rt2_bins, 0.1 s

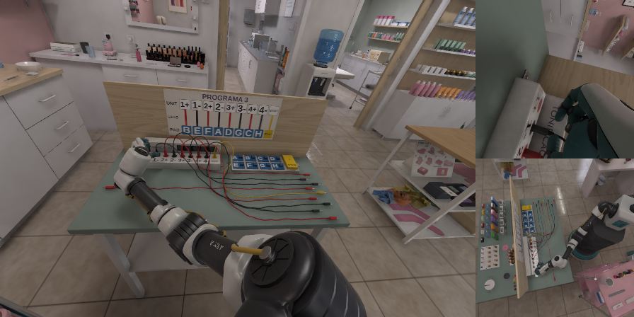R 678 -511 73, 7 -87 -49, 100 7 3, 10, tips 16 29 106, 17 65 108, 7 43 67, -10 42 59, -22 40 53. Base. Head -62 34. Camera 96 -83 574, 31 -73 -61, -88 -46 11

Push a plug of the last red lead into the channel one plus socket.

0 128 138 135 145 120 117 227 128 128 128 128 128 128 128 128 129 128 127 130 128 127 130 128 128 128 128 128
